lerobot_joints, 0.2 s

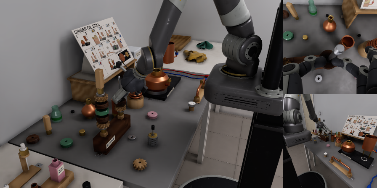R joints -44 24 -8 136 89 -29 56, 517 178 951, 58 -15 -80, -15 -99 8, 12, tips 0 -21 158, 30 99 174, 0 14 161, -30 99 174. Torso joints 802. Base. Camera 17 1076 1477, 36 -82 -44, -91 -41 0
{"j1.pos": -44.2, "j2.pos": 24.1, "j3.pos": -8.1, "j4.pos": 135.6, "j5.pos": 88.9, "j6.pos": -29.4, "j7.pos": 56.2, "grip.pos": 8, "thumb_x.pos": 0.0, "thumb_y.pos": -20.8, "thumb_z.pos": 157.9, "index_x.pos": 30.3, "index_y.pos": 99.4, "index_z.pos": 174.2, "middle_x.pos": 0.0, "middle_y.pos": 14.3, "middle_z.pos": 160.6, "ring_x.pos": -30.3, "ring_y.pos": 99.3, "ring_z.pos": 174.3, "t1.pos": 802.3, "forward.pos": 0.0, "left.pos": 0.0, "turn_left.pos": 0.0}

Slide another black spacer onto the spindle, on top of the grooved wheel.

{"j1.pos": -44.1, "j2.pos": 24.3, "j3.pos": -8.1, "j4.pos": 135.5, "j5.pos": 88.4, "j6.pos": -29.3, "j7.pos": 56.5, "grip.pos": 8, "thumb_x.pos": 0.0, "thumb_y.pos": -21.8, "thumb_z.pos": 157.9, "index_x.pos": 30.3, "index_y.pos": 100.5, "index_z.pos": 173.7, "middle_x.pos": 0.0, "middle_y.pos": 15.3, "middle_z.pos": 160.6, "ring_x.pos": -30.3, "ring_y.pos": 101.0, "ring_z.pos": 172.8, "t1.pos": 802.2, "forward.pos": 0.0, "left.pos": 0.0, "turn_left.pos": 0.0}
